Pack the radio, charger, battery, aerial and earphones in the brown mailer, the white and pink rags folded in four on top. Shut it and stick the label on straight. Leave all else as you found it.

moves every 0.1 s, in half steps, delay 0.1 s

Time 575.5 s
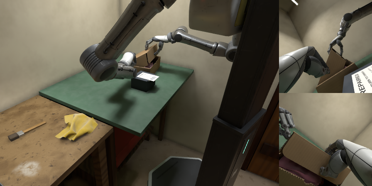C530 R528596571463591517417460538053t515527633i525596636m506597635r489603632e642572509 L498602533527557577481582446000t518455635i518445636m507452571r489455563e469555405

R503514497503500506500t500505499 Lt503476490
R503516497504500507500t500505499 Lt503476490
R506516497503500508500t500505499 Lt503477490
R506514497503500508500 Lt503477490
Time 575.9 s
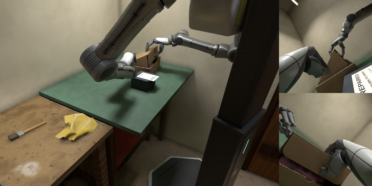C530 R529599570458589519419454537053t515527633i525596636m506597635r489603632e644572506 L498602533527557577481582446000t518455635i518445636m507452571r489455563e469555405

R503512497504500507500 Lt503476490
R501510499503500506500 Lt503476490
R501508499 Lt503476490
Lt503477490
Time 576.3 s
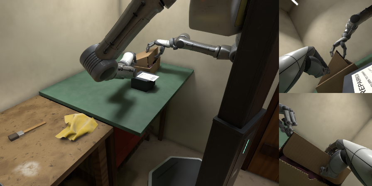C530 R530600570455587520421450536053t515527633i525596636m506597635r489603632e645573504 L498602533527557577481582446000t518454635i518445636m507452571r489455563e469555405

Lt503477490
Lt503476490
Lt503476490
R501502499500500500500 Lt503476490
Lt503477490
Lt503477490
Lt503476490
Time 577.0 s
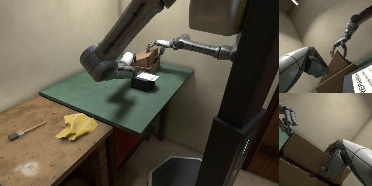C530 R530601570454587520421450536053t515527633i525596635m506597635r489603632e645573504 L498602533527557577481582446000t518454635i518445636m507452571r489455563e469555405

Lt503476490
Lt503476490
R499502499501500501500 Lt503477490
R500504500 Lt503477490
R501506499501500504500 Lt503476490
R501508499501500504500 Lt503476490
R501508499501500504500 Lt503476490
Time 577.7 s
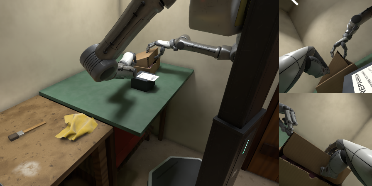C530 R530602570452585521422448535053t515527633i525596636m506597635r489603632e646573503 L498602533527557577481582446000t518455635i518445636m507452571r489455563e469555405

R501508499501500504500 Lt503477490
R501508499501500504500 Lt503477490
R501506499503500503500 Lt503476490
R501506499503500503500 Lt503476490
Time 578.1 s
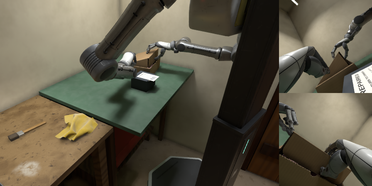C530 R530603570449583522424445534053t515527633i525596636m506597635r489603632e647573502 L498602533527557577481582446000t518455635i518445636m507452571r489455563e469555405

Lt503476490
Lt503477490
Lt503477490
Lt503476490
Lt503476490
Rt498488500i500500501m500499500 Lt503476490
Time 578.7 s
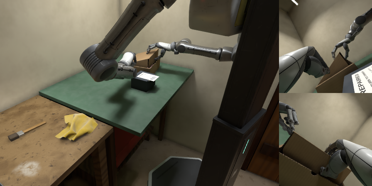C530 R530604570448582523425443534053t515527633i525596636m506597635r489603632e647573501 L498602533527557577481582446000t518454635i518445636m507452571r489455563e469555405

Rt497483501i500500501m500499500 Lt503477490
Rt497483501i500500499m500501500 Lt503477490
Rt497483500i500500499m500501500 Lt503476490
Rt497483499 Lt503476490
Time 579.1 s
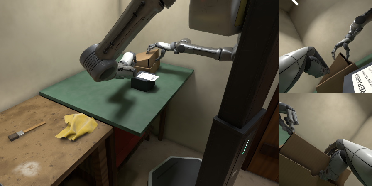C530 R530603570448583523425444534064t513516634i525596636m506597635r489603632e647573501 L498602533527557577481582446000t518455635i518445636m507452571r489455563e469555405

Rt497483499 Lt503476490
Rt498485499 Lt503477490
Rt498485499 Lt503477490
Lt503476490
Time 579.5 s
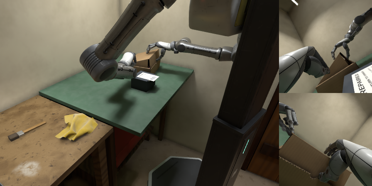C530 R530603570449583523425444534070t512511634i525597635m506598635r489603632e647573502 L498602533527557577481582446000t518455635i518445636m507452571r489455563e469555405

Rt498485499 Lt503476490
Lt503476490
Lt503477490
Rt498485499 Lt503477490
Lt503476490
Rt498484499 Lt503476490
Lt503476490
Lt503477490
Rt499495499i500497500m500498500 Lt503477490
R503510500t499494499i500495500m500495500r500496499 Lt503476490
R500508500r500493499 Lt503476490
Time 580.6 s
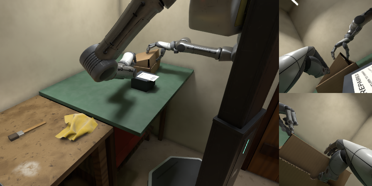C530 R530603570449583523424444534069t512511635i525595635m506597635r489603632e647573502 L498602533527557577481582446000t518455635i518445636m507452571r489455563e469555405

R496506501t499498499i500499500m500500501r500490500 Lt503476490
R496506501t500504500i500498500m500501500r500491500 Lt503477490
R496504501t500504500m500501500 Lt503477490
R496500501t500498500i500499500m500497499r500499500 Lt503476490
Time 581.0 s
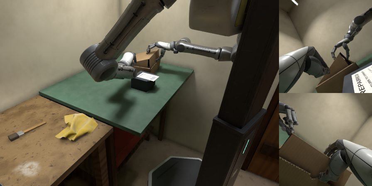C530 R529603570449583523424444534065t512512634i525592635m506595635r489592631e646573502 L498602533527557577481582446000t518455635i518445636m507452571r489455563e469555405

R499498501500500500500m500497500 Lt503476490
R501496499499500496500t499497500 Lt503476490
R504492499497500492500 Lt503477490
R504490499496500490500t500498500 Lt503477490
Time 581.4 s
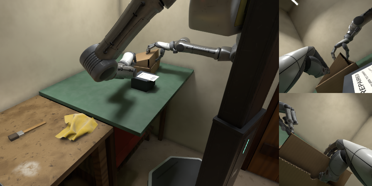C530 R529603570451584522423446535065t512510634i525592635m506592635r489592631e645573503 L498602533527557577481582446000t518455635i518445636m507452571r489455563e469555405

R504488499494500489500 Lt503476490
R504488499496498487500 Lt503476490
R504488499494498486500t500501500 Lt503476490
R506488497494500486500 Lt503477490
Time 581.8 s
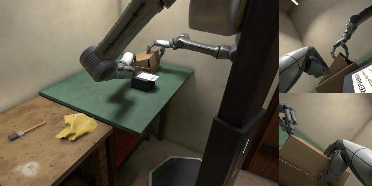C530 R530601570458589519419454536066t512509634i525591635m506592635r489592631e645572505 L498602533527557577481582446000t518454635i518445636m507452571r489455563e469555405

R508488497496500487500 Lt503477490
R510494496494500489500 Lt503476490
R511502494494500492500 Lt503476490
R514506494497498494500 Lt503476490
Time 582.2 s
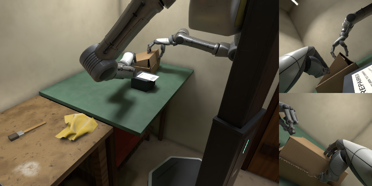C530 R532600570467593515415464538066t512510634i525591635m506592635r489592631e645571509 L498602533527557577481582446000t518455635i518445636m507452571r489455563e469555405

R516510493497498494500 Lt503477490
R516512493499500496500m500497500 Lt503477490
R516514493499500496500 Lt503476490
R514516494m500496500 Lt503476490
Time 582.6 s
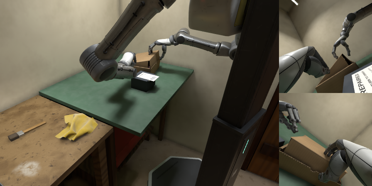C530 R535602568470595513413468538067t512510634i525592635m506594635r489592631e647570509 L498602533527557577481582446000t518455635i518445636m507452571r489455563e469555405

R510516496 Lt503476490
R506512497m500495499 Lt503477490
R503508497 Lt503477490
R503506497 Lt503476490
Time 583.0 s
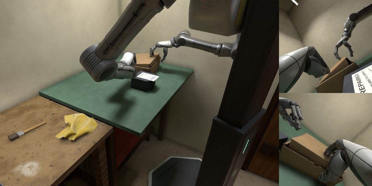C530 R537605568471595512413469538066t512510634i525591635m506592635r489592631e648570508 L498602533527557577481582446000t518455635i518445636m507452571r489455563e469555405

Lt503476490
Rm500497500 Lt503476490
Lt503477490
Lt503477490
Lt503476490
Lt503476490
Rm500497501 Lt503476490
Lt503477490
Lt503477490
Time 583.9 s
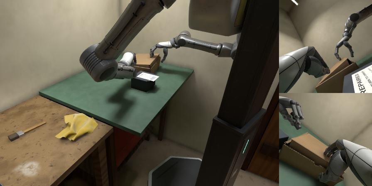C530 R537606568471595512413469538065t512510634i525591635m506591635r489592631e648571508 L498602533527557577481582446000t518455635i518445636m507452571r489455563e469555405

R503502497 Lt503476490
Lt503476490
R501502499 Lt503476490
R501504499 Lt503477490
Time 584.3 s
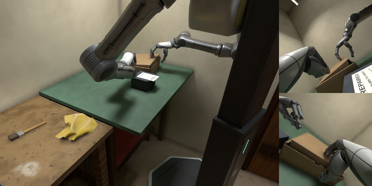C530 R537606567471595512413469538065t512510634i525591635m506591636r489592631e649571508 L498602533527557577481582446000t518454635i518445636m507452571r489455563e469555405

R501506499m500498499 Lt503477490
R501506499 Lt503476490
R503506500m500499499 Lt503476490
R504508499 Lt503476490
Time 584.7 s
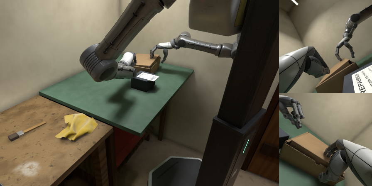C530 R537608568471595512413469538065t512510634i525591635m507591635r489592631e648571508 L498602533527557577481582446000t518455635i518445636m507452571r489455563e469555405

R503506497 Lt503477490
R501506499m500499500 Lt503477490
R501506499 Lt503476490
R503506497 Lt503476490
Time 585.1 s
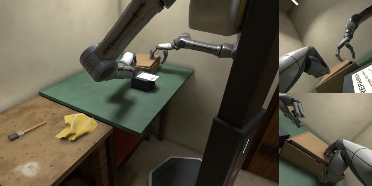C530 R537609568471595512413469538065t512510634i525591635m507591635r489592631e648571507 L498602533527557577481582446000t518455635i518445636m507452571r489455563e469555405

R503506497 Lt503476490
R501506499 Lt503477490
R501506499m500499500 Lt503477490
R501506499 Lt503476490
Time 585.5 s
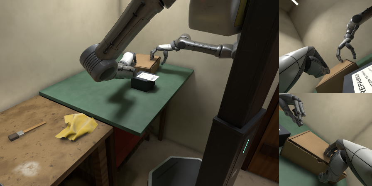C530 R537611567471595512413469538065t512510634i525591635m507591635r489592631e648571507 L498602533527557577481582446000t518455635i518445636m507452571r489455563e469555405

R501506499m500500501 Lt503476490
R501504499 Lt503476490
R503504497 Lt503477490
Lt503477490
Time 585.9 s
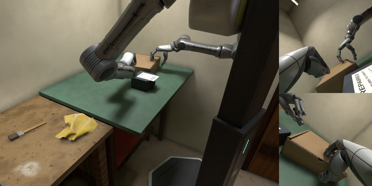C530 R538612567471595512413469538065t512510634i525591635m507591635r489592631e648571507 L498602533527557577481582446000t518454635i518445636m507452571r489455563e469555405

Lt503476490
Lt503476490
Lt503476490
Lt503477490
Lt503477490
Lt503476490
Rm500498500 Lt503476490
Lt503476490
Lt503477490
Lt503477490
Lt503476490
Lt503476490
Rt502511500 Lt503476490
Rt502512501 Lt503477490
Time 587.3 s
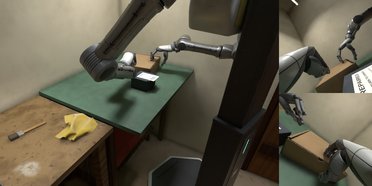C530 R538612567471595513413468538066t512510634i525591635m507592635r489592631e649571506 L498602533527557577481582446000t518454635i518445636m507452571r489455563e469555405

Lt503477490
Rt501509500 Lt503476490
Rt502510500 Lt503476490
Rt502510500 Lt503476490
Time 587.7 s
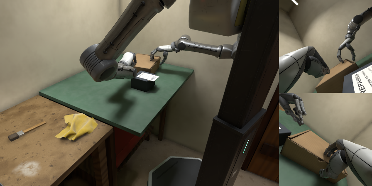C530 R538612567471595513413468538052t514523634i525591635m507592635r489592631e649571506 L498602533527557577481582446000t518455635i518445636m507452571r489455563e469555405

Rt502509500 Lt503477490
Rt502510499 Lt503477490
Rt502510499 Lt503476490
Rt502510499 Lt503476490
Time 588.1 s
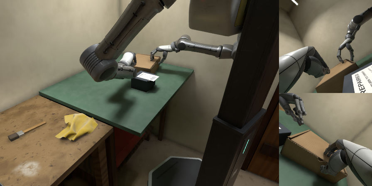C530 R538612567471595513413468538040t516536634i525591635m507592635r489592631e649571506 L498602533527557577481582446000t518455635i518445636m507452571r489455563e469555405

Rt502509499 Lt503476490
Lt503477490
Rt501506499 Lt503477490
Rt502508497 Lt503476490
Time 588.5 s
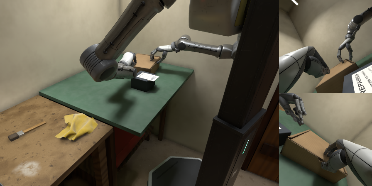C530 R538612567471595513413468538031t518545633i525591635m507593635r489592631e649571506 L498602533527557577481582446000t518455635i518445636m507452571r489455563e469555405

Lt503476490
Lt503476490
Lt503477490
Lt503477490
Rt501507498 Lt503476490
Lt503476490
Lt503476490
Lt503477490
Lt503477490
Lt503476490
Lt503476490
Lt503476490
Lt503477490
Lt503477490
Lt503476490
Lt503476490
Lt503476490
Lt503477490
Lt503477490
Lt503476490
Lt503476490
Lt503476490
Lt503477490
Lt503477490
Lt503476490
Lt503476490
Lt503476490
Lt503477490
Rt503514495 Lt503477490
Lt503476490
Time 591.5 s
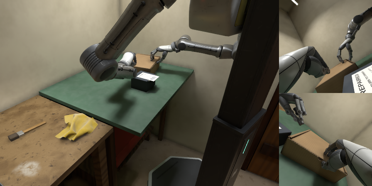C530 R538612567471595513413468538030t518546633i525591635m507593635r489592631e649571506 L498602533527557577481582446000t518455635i518445636m507452571r489455563e469555405

Rt502512496 Lt503476490
Rt501507498 Lt503476490
Rt501505498 Lt503477490
Lt503477490
Lt503476490
Lt503476490
Lt503476490
Lt503477490
Lt503477490
Lt503476490
Lt503476490
Lt503476490
Lt503477490
Lt503477490
Lt503476490
Lt503476490
Lt503476490
Lt503477490
Lt503477490
Lt503476490
Lt503476490
Lt503476490
Lt503477490
Lt503477490
Lt503476490
Lt503476490
Lt503476490
Lt503477490
Lt503477490
Lt503476490
Lt503476490
Lt503476490
Lt503477490
Lt503477490
Lt503476490
Lt503476490
Lt503476490
Lt503477490
Lt503477490
Lt503476490
Lt503476490
Lt503476490
Lt503477490
Lt503477490
Lt503476490
Lt503476490
Lt503476490
Lt503477490
Lt503477490
Lt503476490
Lt503476490
Lt503476490
Lt503477490
Lt503477490
Lt503476490
Lt503476490
Lt503476490
Lt503477490
Lt503477490
Lt503476490
Lt503476490
Lt503476490
Lt503477490
Lt503477490
Lt503476490
Lt503476490
Lt503476490
Lt503477490
Lt503477490
Lt503476490
Lt503476490
Lt503476490
Lt503477490
Lt503477490
Lt503476490
Lt503476490
Lt503476490
Lt503477490
Lt503477490
Lt503476490
Lt503476490
Lt503476490
Lt503477490
Lt503477490
Lt503476490
Lt503476490
Lt503476490
Lt503477490
Lt503477490
Lt503476490
Lt503476490
Lt503476490
Lt503477490
R499498499t498488503i500496500r500497500 L500498500t503477490
R499490499i500493500m500493500r500493500 L499496501t503476490
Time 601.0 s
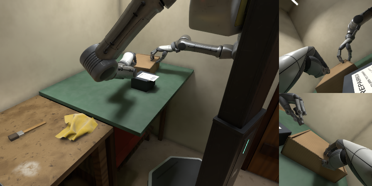C530 R538612567471595513413468538025t519551632i525591635m507594635r489592631e649571506 L498602533527557577481582446000t518455635i518445636m507452571r489455563e469555405

R503478497i500490500m500490500r500490500 L499494504499500501500t503476490
R506464494t499493501i500489500m500489500r500489500 L497492506496500501500t503476490
R510462484501502501500i500490500m500489500r500489500 L497490509496500501500t503477490
R517470469504502507500i500495500m500495500r500495500 L494488511496500501500t503477490
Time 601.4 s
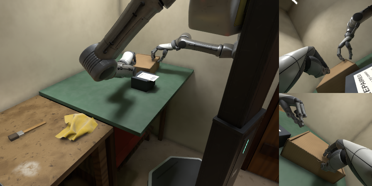C530 R538607566471595513413469538026t517539635i525580635m507582635r489581631e650571506 L497601535527559576481581444000t518455635i518445636m507452571r489455563e469554405

R522478457506502514500t500498500i500497500m500495500r500496500 L493488513494502503500t503476490
R525484449509502517500t499492499i500496500m500494500r500496500 L494488511494502503500t503476490
R524488445509504517500t498490499i500499500m500497500r500499500 L494488511494500503500t503476490
R522492443506504517500 L493488513496500501500t503477490
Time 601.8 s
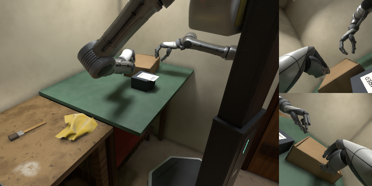C530 R542602559464592517417460538023t516536635i525575635m507576635r489575631e656571495 L496600537526562574479578442000t518454635i518445636m507452571r489455563e467553407

R519496443507502516500t499495500i500501500 L493488513494500500500t503477490
R515498442509502517500 L494488514493500501500t503476490
R511500441509502517500 L494488514494500503500t503476490
R508504441509502517500 L493488513494500503500t503476490
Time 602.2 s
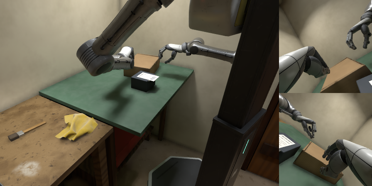C530 R546601545452585524424447537032t515527634i525575635m507575635r489576631e661571473 L494597541526566571478575438000t518454635i518445636m507452571r489455563e465551410

R505508441509502517500 L493488513494502503500t503477490
R501510442509504517500 L493488513494502503500t503477490
R500512441509504517500 L493488513494500503500t503476490
R500512441507502516500 L496490513494500503500t503476490
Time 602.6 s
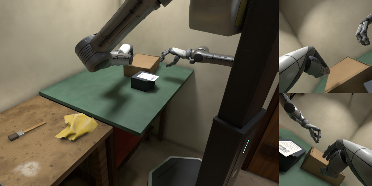C530 R546602533443576531432435535032t515527634i525575635m507575635r489576631e661568456 L492595544525569567476572435000t518455635i518445636m507452571r489455563e463549413

R500510441507502516500 L496488513496500501500t503476490
R501510442507502516500 L494488514496500501500t503477490
R501512442507502516500 L494488514494500503500t503477490
R500512443509502517500 L494488514494500503500t503476490
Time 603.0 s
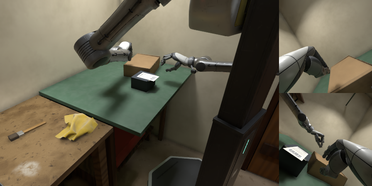C530 R546604520435567536441426532032t515527634i525575635m507575635r489576631e660564444 L491593547524572565475569432000t518455635i518445636m507452571r489455563e462547416

R497512443509502517500 L494488514494500503500t503476490
R491512446507502516500 L494488514494502503500t503476490
R485516449506502511500 L493488513494502503500t503477490
R478518453504502507500 L493488513494500503500t503477490
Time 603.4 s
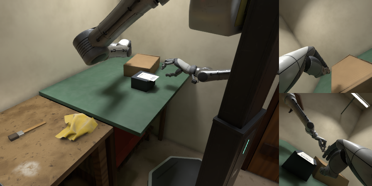C530 R545606510429558541450418528032t515527634i525575635m507575635r489576631e658563439 L490591550523575562473566430000t518454635i518445636m507452571r489455563e460544419

R474518458503500506500 L496490513494500503500t503476490
R474516463503500506500 L497488511496500501500t503476490
R480514472503500506500 L497490509496500501500t503476490
R484510479 L499494507t503477490
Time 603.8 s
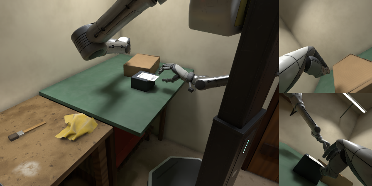C530 R538611500427552544455415526032t515527634i525575635m507575635r489576631e651563435 L488589553522578558472563427000t518454635i518445636m507452571r489455563e458541423

R491506486 Lt503477490
Lt503476490
Lt503476490
Lt503476490
